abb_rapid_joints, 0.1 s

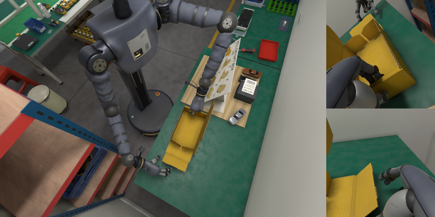R joints 8 15 19 78 63 -59 -15, 557 -311 846, 18 65 -73, 98 -14 11, 84, tips 15 -2 126, 23 98 126, 6 97 126, -10 40 65, -21 39 58. L joints 92 24 -144 98 -40 -6 128, 463 63 847, 2 -5 -100, -35 94 -5, 3, tips 16 -39 122, 24 -57 125, 4 -57 124, -10 -43 56, -22 -42 51. Torso joints 792. Base. Camera 648 -331 1815, -32 25 -91, 72 70 -6
T_ROB_R: MoveAbsJ [7.9,15.0,19.3,78.4,63.2,-59.0,-15.5], vmax, fine, tool0;
T_ROB_R: g_MoveTo 83.9;
T_ROB_R: Set_thumb [15.0,-1.6,125.5];
T_ROB_R: Set_index [23.4,98.1,126.0];
T_ROB_R: Set_middle [5.9,96.5,125.5];
T_ROB_R: Set_ring [-9.6,39.9,64.7];
T_ROB_R: Set_little [-21.1,39.1,58.5];
T_ROB_L: MoveAbsJ [91.9,24.2,-144.4,97.9,-40.3,-5.7,128.1], vmax, fine, tool0;
T_ROB_L: g_MoveTo 3.4;
T_ROB_L: Set_thumb [16.0,-38.7,121.7];
T_ROB_L: Set_index [23.8,-56.8,125.0];
T_ROB_L: Set_middle [4.3,-57.3,123.8];
T_ROB_L: Set_ring [-9.8,-43.0,56.0];
T_ROB_L: Set_little [-21.7,-42.1,51.2];
Set_torso [791.7];
Set_base [0.0,0.0,0.0];

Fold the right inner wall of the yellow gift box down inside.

T_ROB_R: MoveAbsJ [7.7,14.7,19.4,77.4,62.4,-57.7,-15.3], vmax, fine, tool0;
T_ROB_R: g_MoveTo 88.8;
T_ROB_R: Set_thumb [15.2,-5.3,124.8];
T_ROB_R: Set_index [23.4,98.1,125.0];
T_ROB_R: Set_middle [5.9,98.1,125.4];
T_ROB_R: Set_ring [-9.6,40.0,65.7];
T_ROB_R: Set_little [-21.0,39.2,59.3];
T_ROB_L: MoveAbsJ [91.0,24.1,-144.2,97.0,-40.4,-5.4,128.1], vmax, fine, tool0;
T_ROB_L: g_MoveTo 0.0;
T_ROB_L: Set_thumb [20.8,-63.5,109.3];
T_ROB_L: Set_index [21.1,-43.7,119.8];
T_ROB_L: Set_middle [4.8,-44.3,117.8];
T_ROB_L: Set_ring [-9.9,-43.2,55.9];
T_ROB_L: Set_little [-21.1,-41.2,51.9];
